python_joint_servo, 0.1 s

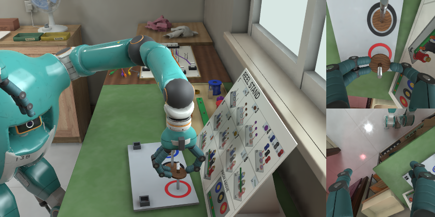R joints 163 85 -83 111 132 -111 -23, 378 -223 280, 0 0 -100, 0 100 0, 126, tips 0 -75 146, 12 74 147, -12 74 147. L joints 139 39 -101 57 -64 84 85, 649 71 62, 0 0 -100, 75 66 0, 37, tips 0 27 129, 12 -27 130, -12 -27 130. Torso joints 292. Base. Camera 1009 -551 628, -49 74 -46, 84 54 -2
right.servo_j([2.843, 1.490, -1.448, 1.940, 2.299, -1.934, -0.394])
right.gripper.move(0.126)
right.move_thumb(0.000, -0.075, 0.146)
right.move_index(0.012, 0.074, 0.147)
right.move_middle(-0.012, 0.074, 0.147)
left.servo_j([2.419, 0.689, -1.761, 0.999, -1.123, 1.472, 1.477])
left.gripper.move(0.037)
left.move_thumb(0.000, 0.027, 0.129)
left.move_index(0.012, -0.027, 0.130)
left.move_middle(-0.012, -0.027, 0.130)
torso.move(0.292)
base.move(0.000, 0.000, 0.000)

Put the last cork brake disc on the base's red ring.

left.servo_j([2.388, 0.686, -1.796, 1.031, -1.123, 1.405, 1.489])
left.gripper.move(0.023)
left.move_thumb(0.000, 0.024, 0.129)
left.move_index(0.012, -0.025, 0.130)
left.move_middle(-0.012, -0.025, 0.130)
